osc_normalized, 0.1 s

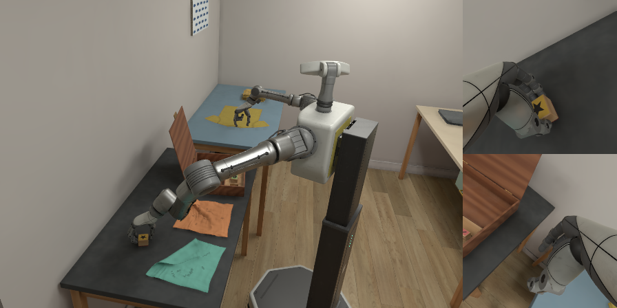R 696 -456 195, -14 5 -99, 83 55 -9, 34, tips 13 16 134, 16 85 135, 7 47 80, -11 43 71. L 587 558 31, 0 0 -100, -76 -65 -1, 41, tips 14 -22 134, 25 -79 136, 6 -79 136, -12 -80 132. Base. Camera -367 1445 1118, 45 -76 -46, -85 -53 4

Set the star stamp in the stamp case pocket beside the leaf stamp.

[0.000, 0.000, 0.000, 0.000, 0.000, 0.000, 0.34, 0.000, 0.000, 0.000, 0.000, 0.000, 0.000, 0.000, 0.000, 0.000, 0.000, 0.000, 0.000, 0.000, 0.000, 0.000, 0.000, 0.000, 0.000, 0.50, 0.000, 0.000, 0.000, 0.000, 0.000, 0.000, 0.000, 0.000, 0.000, 0.000, 0.012, 0.000, 0.000, 0.000, 0.000]
